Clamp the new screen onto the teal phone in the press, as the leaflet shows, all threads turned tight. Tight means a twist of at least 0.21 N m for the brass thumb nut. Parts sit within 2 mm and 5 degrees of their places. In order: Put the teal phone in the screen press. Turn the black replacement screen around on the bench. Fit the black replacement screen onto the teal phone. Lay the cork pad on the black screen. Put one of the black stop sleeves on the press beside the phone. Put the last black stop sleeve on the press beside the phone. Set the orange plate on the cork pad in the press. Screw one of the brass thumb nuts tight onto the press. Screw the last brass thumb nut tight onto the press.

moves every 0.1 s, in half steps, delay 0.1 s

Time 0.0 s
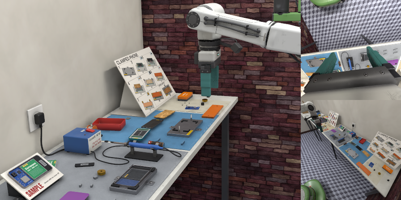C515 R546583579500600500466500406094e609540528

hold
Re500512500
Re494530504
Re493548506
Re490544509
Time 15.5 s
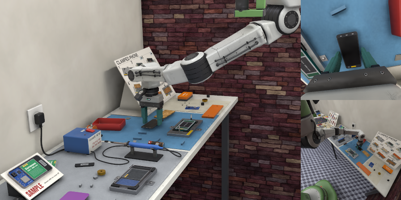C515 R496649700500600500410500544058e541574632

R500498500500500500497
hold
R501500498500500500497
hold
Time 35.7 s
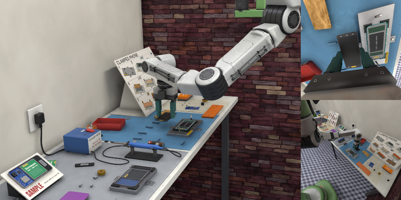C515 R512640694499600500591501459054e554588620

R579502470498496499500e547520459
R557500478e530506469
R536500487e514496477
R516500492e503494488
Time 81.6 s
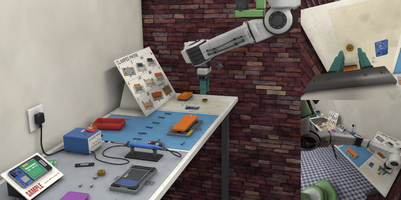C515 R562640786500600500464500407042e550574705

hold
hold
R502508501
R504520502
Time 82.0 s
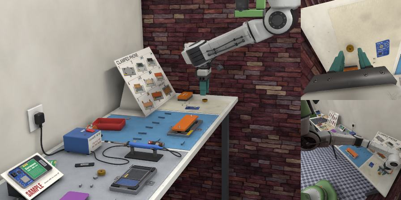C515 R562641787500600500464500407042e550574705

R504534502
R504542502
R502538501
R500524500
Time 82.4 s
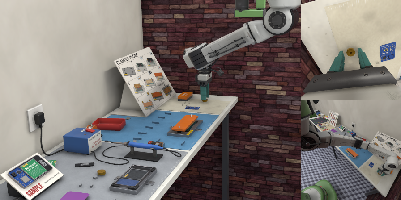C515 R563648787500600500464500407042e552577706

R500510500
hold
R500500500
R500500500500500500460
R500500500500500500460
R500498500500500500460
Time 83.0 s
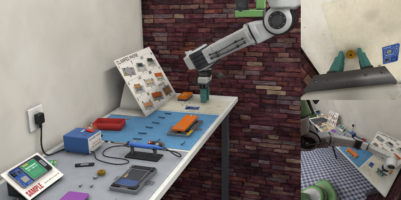C515 R563651787500600500463500407042e553579706

hold
hold
R500500500500500500467
hold
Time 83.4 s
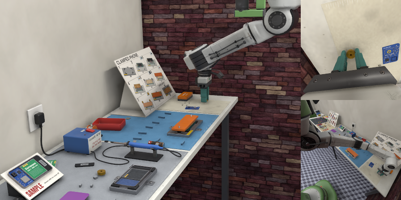C515 R563651787500600500463500407027e553578706

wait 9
R502488501e495488502
R501470498500498500500
R498440495500496500500
R495418485498492499500
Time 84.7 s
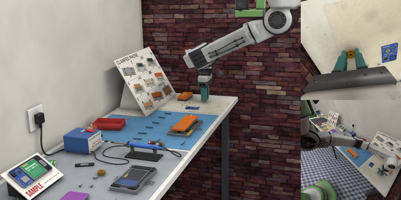C515 R563648787500600500464500407027e552577706

R487408458498474499500
R481416425500456500500e452482428
R469444396500438500500e452500400
R465476380498428499500e464520383
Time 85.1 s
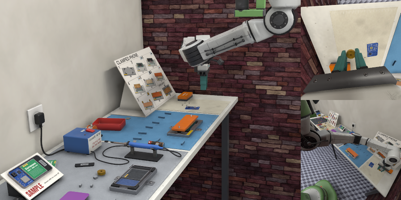C515 R560631779500600500481500402027e544572697

R466496372499424497500e478534374
R464500371498424499500e489538370
R464500371498422499500e499536370
R464502371498422499500e497514369
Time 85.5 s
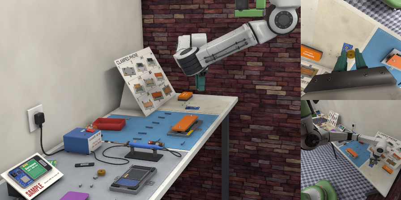C515 R553627753500600500532500405027e539577672

R464502371498422499500e505504368
R464502371498424499500e522514368
R465506373498424499500e539526373
R468516379500428500500e550530382
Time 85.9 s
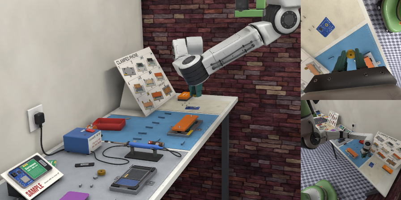C515 R546628727500600500577500436027e541581645

R474534401498440499500e551532406
R481546430498458499500
R490546461498476499500
R494536482
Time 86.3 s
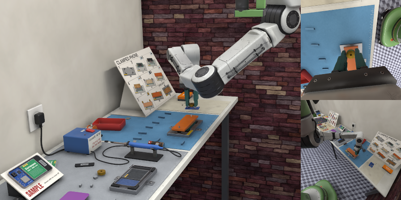C515 R540632708501600500596499471027e551587625

R499520497
hold
hold
hold
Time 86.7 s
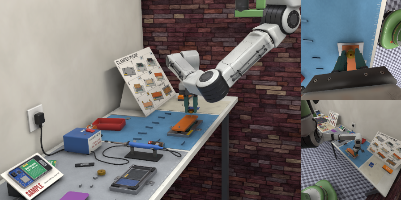C515 R539639704501600500597499478027e554590624

hold
R500504500502500501500
R500508500
R500510500
R500510500
R500508500
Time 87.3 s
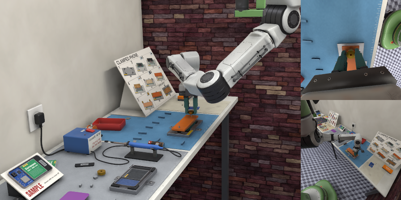C515 R539640704500600500597500478027e554590623

R500506500
hold
hold
R500500500499534502500e486480497
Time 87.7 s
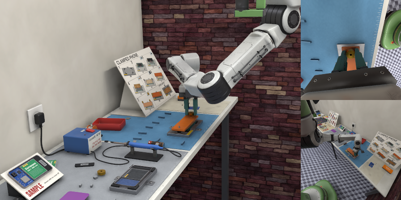C515 R539641704500600500597500478027e555591623

R500500500499570502500
R500500500500600500500e468450493
R500502500500616500500
R500502500499624502500e465442496
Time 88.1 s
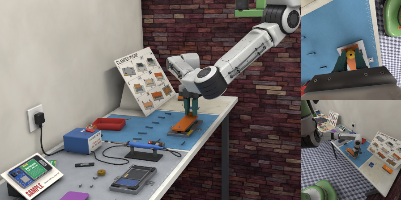C515 R539642704500600500580500440027e551585622

R500502500499626502500
R500502500500626500500e471446503
R500502500500626500500
R500502500500626500500e475450507
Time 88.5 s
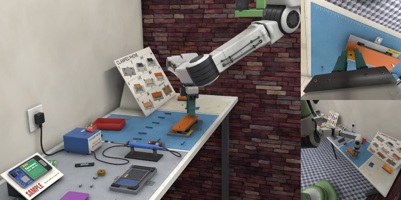C515 R539642704500600500514500401027e544573622

R500502500500626500500
R500502500500626500500e478454511
R500502500500624500500
R500502500502624501500e482456512
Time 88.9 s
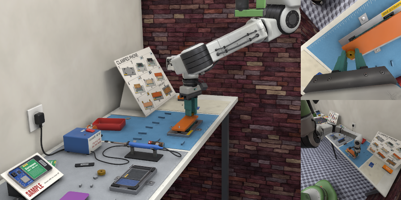C515 R539642705500600500431500427027e539563624

R500502500502626501500
R502502501499626502500
R500502500499626502500e487464516
R500502500500626500500
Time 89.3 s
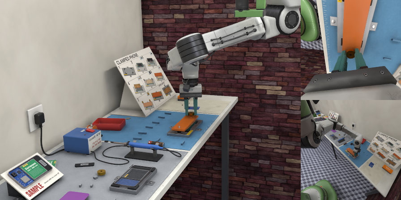C515 R539642705500600500402500519027e536555627

R500502500500626500500e488464519
R500502500500626500500
R500502500499626502500
R500502500502626501500e493472512
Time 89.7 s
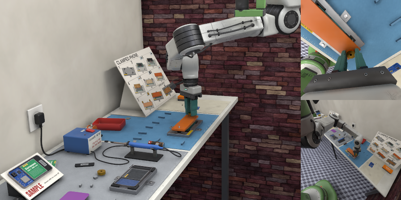C515 R539642705500600500453500589027e534548630

R500502500500626500500
R500502500500626500500
R500502500502622501500e495474513
R500502500502604501500
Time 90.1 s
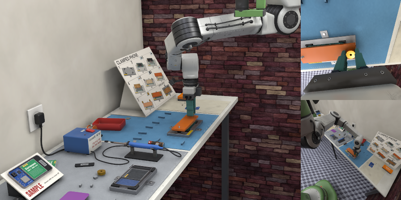C515 R539642704500600500540500592027e532542633

R500502500500580500500
R500502500500546500500
R500502500500518500500
hold
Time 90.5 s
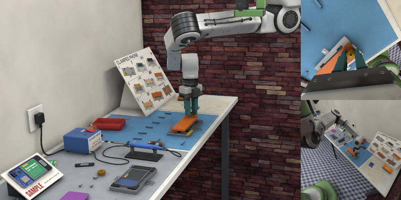C515 R539642704500600500584500555027e531539635

hold
R500500500500500500500
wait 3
R500500500500500500510
R500500500500500500507
hold
hold
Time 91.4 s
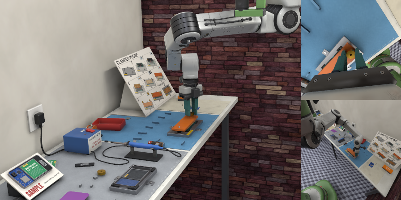C515 R539642704500600500585500553027e531539635

hold
hold
R502498501500496500500
R502500501500470500500
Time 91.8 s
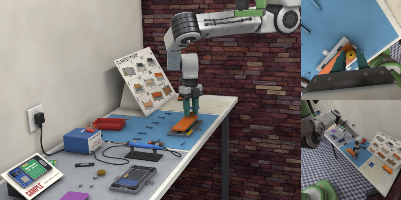C515 R539642704500600500585500553034e531539635

R500502500500438500500
R501502498500408500500e503514493
R500500500500388500500
R502498501500378500500
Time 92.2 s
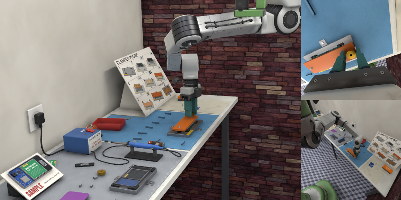C515 R539642704500600500550500587034e532541634

R500498500500374500500
R500498500500374500500e508528486
R500500500500374500500
R500500500500374500500e509528484
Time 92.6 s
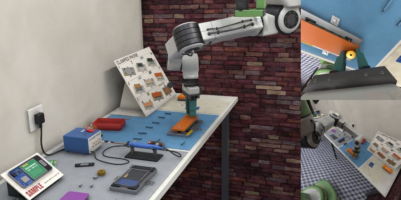C515 R539642704500600500464500593034e533547630

R500500500500374500500
R502500501500374500500
R502500501500374500500e512534487
R500500500500376500500
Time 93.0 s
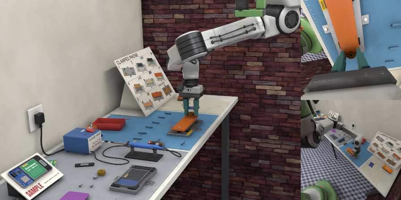C515 R540642704500600501408500540034e536554627

R500500500500376500500
R501500498500374500500e516540487
R500500500500374500500
R500498500501374498500e519542491
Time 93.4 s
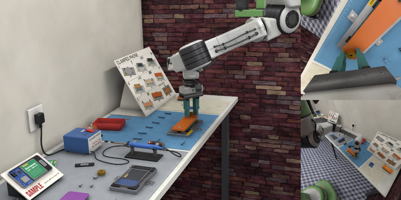C515 R539642704499600500417500444034e539562624

R500500500501374498500
R500500500500374500500
R500500500500374500500e526548495
R500498500500376500500
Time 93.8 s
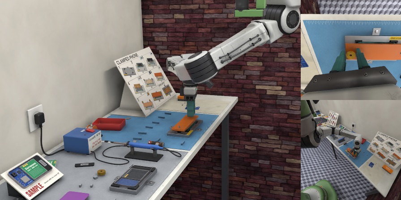C515 R539642704500600500493500400034e543572622

R500500500500376500500
R502500501500374500500e532556502
R502500501500376500500
R500500500500392500500e528546505
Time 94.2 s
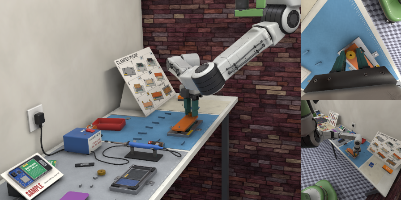C515 R539642704500600500565500424034e550583622

R500500500500414500466
R500498500500448500500
R502500501500478500500
hold
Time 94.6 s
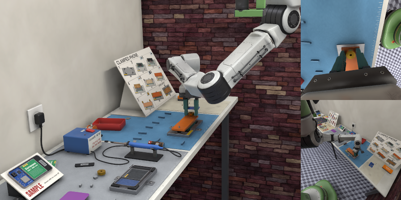C515 R539642704500600500597500477034e555591623

hold
hold
R502498501500504500500
R502498501500528500500
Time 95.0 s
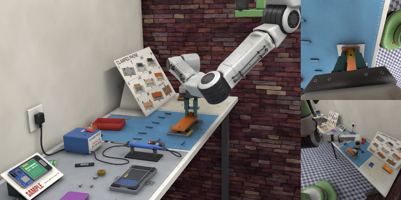C515 R539642704500600500598500478027e555591623

R502498501500562500500e479466493
R502498501500594500500
R502498501500614500500e464444494
R502498501500624500500
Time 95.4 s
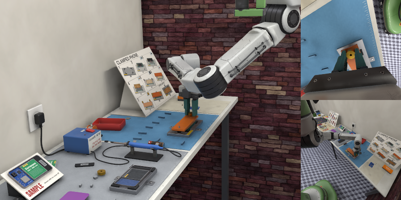C515 R539642704500600500576500435027e552586622

R503498499500626500500e466442499
R503498499500626500500
R503500499500626500500e472446506
R503500499500626500500
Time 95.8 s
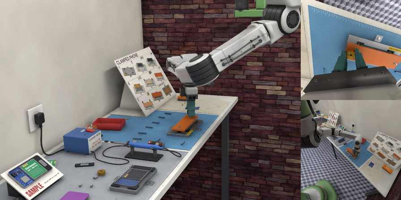C515 R539642705500600500508500400027e545574622

R503500499500626500500
R503500499499626502500e477448510
R503500499499624502500
R503500499500624500500
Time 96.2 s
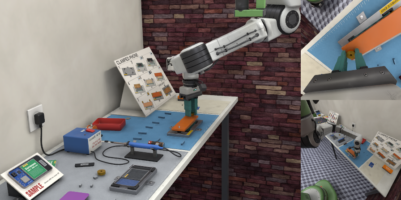C515 R539642705500600501420500441027e540564624

R503500499498626499500e482460517
R501500498499626502500
R501500498499626502500e485458515
R501500498499626502500
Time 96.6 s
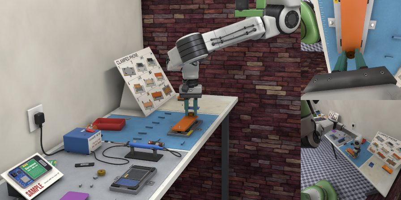C515 R539642705500600501403500525027e536556626

R501500498499626502500
R501500498499626502500e489464517
R501500498499626502500
R501500498499626502500
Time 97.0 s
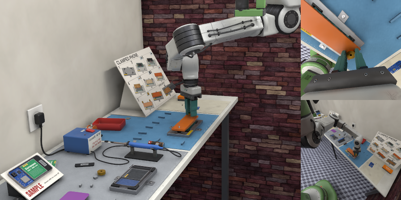C515 R539642705500600500459500591027e534548630

R501500498500626500500e492470514
R501500498500626500500
R500500500500624500500
R500500500500608500500e495478513
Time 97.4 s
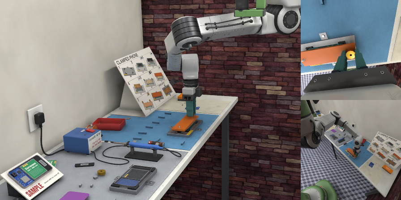C515 R539642704500600500536500593027e532542633

R500500500500586500500
R500500500500554500500
hold
hold
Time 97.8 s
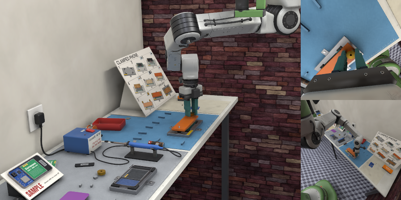C515 R539642704500600500584500554027e531539635

hold
R500500500500500500510
R500500500500500500507
hold
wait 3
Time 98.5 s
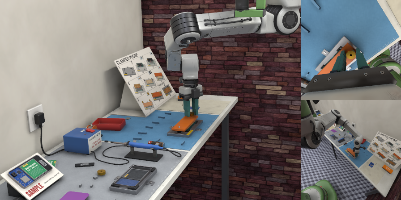C515 R539642704500600500585500553032e531539635

R502498501500488500500
R502498501500456500500
R501498498500422500500e503510493
R501500498500394500500
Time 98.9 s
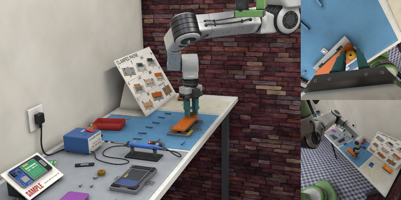C515 R540642705500600500577500564034e532540635

R500500500500380500500
R500500500500376500500e507528483
R500498500500376500500
R500498500500374500500e507524488
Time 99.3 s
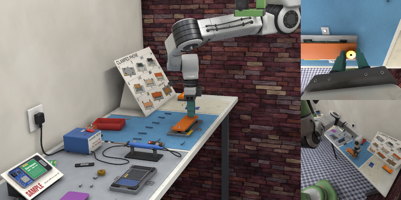C515 R539642704500600500507500600034e533544632

R499500502500374500500
R500500500500374500500
R500500500500374500500e510532487
R500498500500374500500
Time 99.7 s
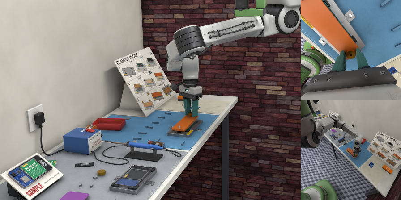C515 R539642704500600501427500568034e535551628

R500498500500376500500
R501500498500376500500e513536488
R502500501500374500500
R502500501500374500500
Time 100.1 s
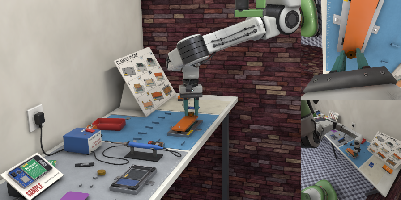C515 R539642704500600501401500486034e537558625

R500498500501374498500e518540488
R500498500501374498500
R500500500500374500500
R502500501500376500500e524550495
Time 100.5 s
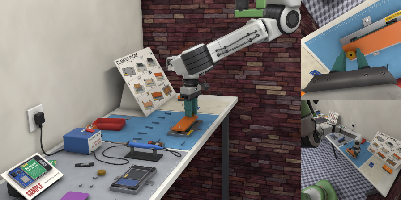C515 R539642704500600501450501413034e541566623

R500500500500376500500
R500500500500374500500e527550498
R500500500500374500500
R500498500500374500500e532552502
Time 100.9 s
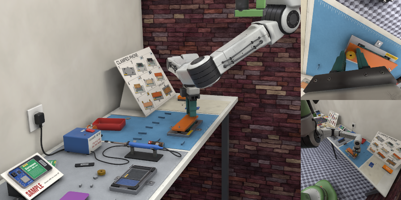C515 R540642704500600500536501407034e547577622

R500498500500382500500
R500500500500402500500
R500500500500430500466e520530504
R502500501500464500500
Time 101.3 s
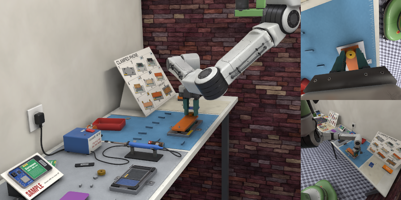C515 R539642704500600500593500463034e553588623

hold
hold
hold
hold
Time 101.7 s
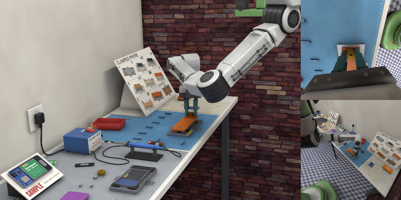C515 R539642705500600500598500478027e554590623

R501498498500514500500
R501498498500546500500
R501498498500580500500e474462494
R501498498500606500500
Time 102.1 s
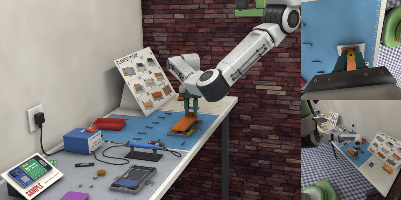C515 R539642705500600500594501466027e553588623

R501498498500620500500e464442498
R501498498499626502500
R501498498499626502500e466440503
R501498498499628502500
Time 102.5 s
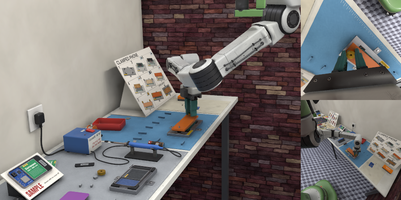C515 R539642705500600501541501409027e547578622

R501498498500628500500
R501498498500628500500e475446509
R501498498497626501500
R501498498499626502500
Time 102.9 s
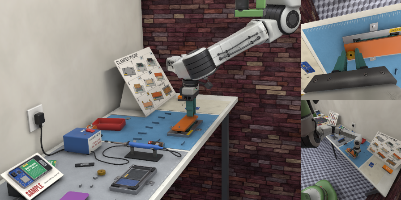C515 R539642705500600501454501411027e541567623

R501498498499628502500e480452511
R501498498499628502500
R501500498497626501500
R501500498497626501500e483460519
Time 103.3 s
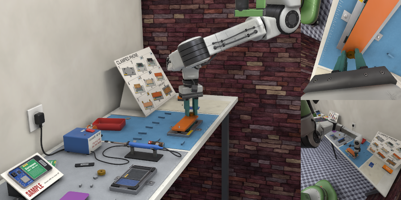C515 R539642704500600501405500470027e537558625

R501500498499626502500
R501500498499626502500e486460518
R501500498499626502500
R503500499499628502500
